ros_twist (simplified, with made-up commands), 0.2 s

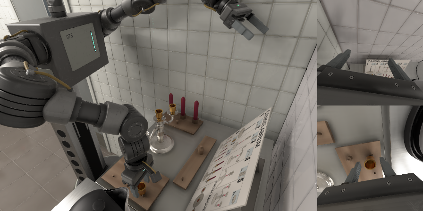R 537 -364 928, 0 0 -100, -21 -98 0, 55. L 845 3 1371, 75 -40 -53, -46 -89 2, 110. Camera 742 -690 1507, -29 79 -54, 95 31 -5

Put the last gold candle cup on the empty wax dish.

right_twist: {linear: {x: -0.001, y: -0.001, z: -0.026}, angular: {x: 0.00, y: 0.00, z: 0.00}}
right_gripper: {position: 0.055}
left_twist: {linear: {x: 0.000, y: 0.000, z: 0.000}, angular: {x: 0.00, y: 0.00, z: 0.00}}
left_gripper: {position: 0.110}
